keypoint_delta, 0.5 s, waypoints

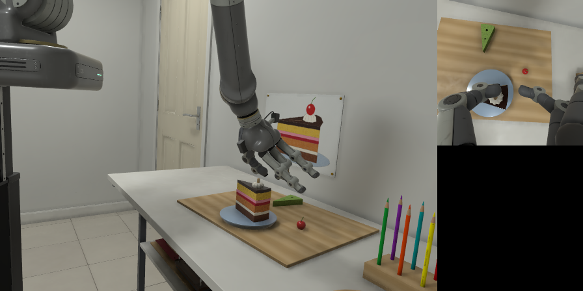R 163 210 885, 43 86 28, 62 -5 -78, 32, tips 0 -29 158, 30 124 157, 0 26 161, -30 123 158. Base. Camera 365, 1 15 99, 100 -6 0

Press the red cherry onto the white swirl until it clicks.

R579553490510499497507499484t500499500i500500500m500500500r500501499 B500500500
